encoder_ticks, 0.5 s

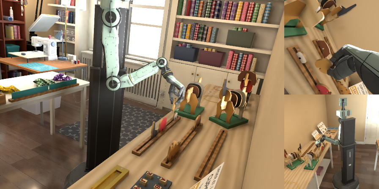R joints -83 0 124 -29 -90 -1, 239 425 166, 38 -16 -91, 39 92 0, 3, tips 20 45 148, 31 67 149, 9 67 150, -14 52 68. Torso joints 765. Base. Camera 1537 -10 632, -94 16 -31, 13 99 11
1099,2052,3457,1715,1020,2038,3,20,45,148,31,67,149,9,67,150,-14,52,68,765,0,0,2048

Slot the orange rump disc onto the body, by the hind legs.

1112,2100,3523,1866,987,1819,0,22,69,139,29,56,145,7,54,143,-14,52,68,765,0,0,2048
